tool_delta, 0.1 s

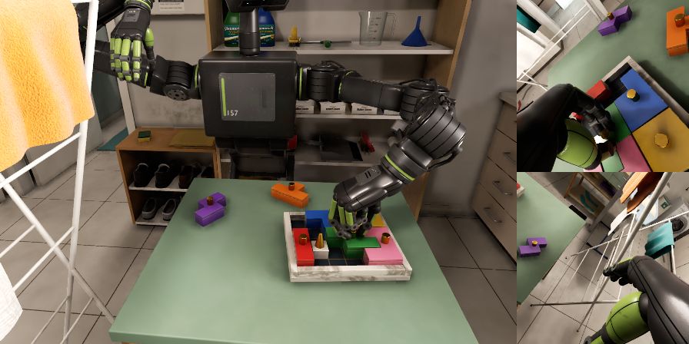R -278 165 838, 0 100 0, -10 0 -100, 96, tips 15 -12 123, 21 106 124, 4 106 125, -13 107 122, -28 104 102. L 165 392 503, 1 100 -3, 100 -1 -6, 11, tips 15 -30 124, 24 -55 125, 6 -56 125, -11 -42 57, -22 -41 52. Base. Camera 446, -1 47 88, 100 2 0

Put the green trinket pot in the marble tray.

R500500500500500500500 L500500501500500500507t500504500i500495500m500496500r500500500l500500500 B500500500
